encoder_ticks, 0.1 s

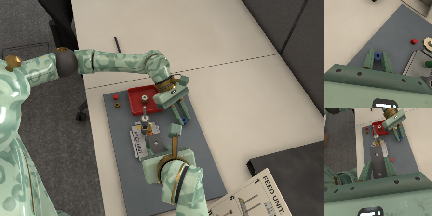R joints 77 50 -42 133 -119 89 -23, 473 -97 197, 23 67 -71, 95 -33 0, 35. L joints 83 23 -66 69 -103 72 -72, 663 25 32, 8 -71 -70, -99 -11 0, 22. Torso joints 150. Camera 264 -371 866, 35 46 -81, 82 -57 3
2921,2617,1576,3559,699,3064,1781,35,2990,2307,1298,2829,877,2867,1232,22,150

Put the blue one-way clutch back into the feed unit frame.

2921,2618,1576,3559,699,3064,1781,0,3008,2314,1299,2846,876,2880,1250,0,150
